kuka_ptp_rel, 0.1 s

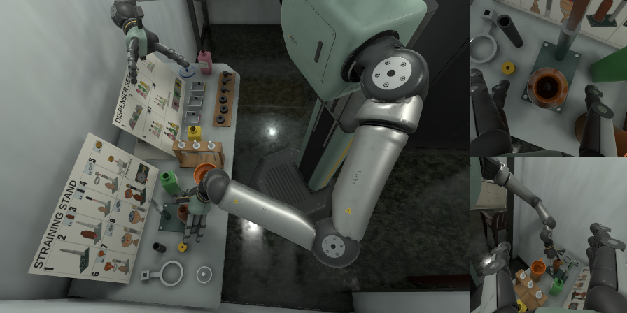R joints 54 52 -35 96 -67 53 118, 510 -120 1296, -18 98 -11, 92 21 33, 126, tips 0 -75 145, 23 74 147, 0 74 147, -23 74 147. L joints 54 43 -76 102 -49 -47 -158, 605 162 922, 54 -8 -84, -17 -98 -2, 126, tips 0 73 146, 23 -101 131, 0 -73 147, -23 -97 134. Torso joints 859. Base. Camera 500 471 1794, -13 -45 -88, -92 38 -6

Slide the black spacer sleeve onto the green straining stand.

L: PTP_REL {A1 0.29, A2 0.30, A3 0.49, A4 0.99, A5 -1.52, A6 -0.16, A7 1.24}
L: SET_thumb({thumb_x 0.0, thumb_y -3.8, thumb_z 1.3})
L: SET_middle({middle_x 0.0, middle_y 3.8, middle_z 0.3})
L: SET_ring({ring_x 0.0, ring_y -2.4, ring_z -1.6})
